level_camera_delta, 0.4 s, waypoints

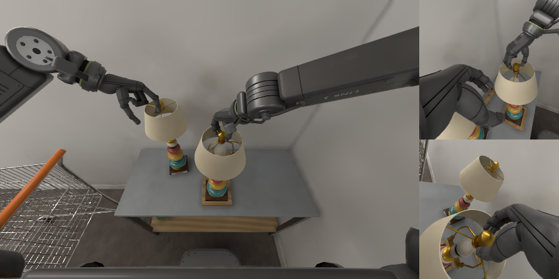R 41 323 311, 1 100 -1, -59 2 81, 31, tips 13 18 105, 20 61 105, 5 61 105, -8 33 55, -18 32 50. L -165 231 297, 36 88 -32, -67 1 -75, 47, tips 12 -9 105, 20 -69 105, 5 -69 105, -8 -34 55, -18 -32 50. Base. Head 0 48. Camera 806, 0 74 67, 100 0 0

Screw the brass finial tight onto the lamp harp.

R500498502501474502501t500500500i500500500m500500500r500500500l500500499 L499500501500500501501t500500500i500501500m500500500r500500500l501500500 B500501500
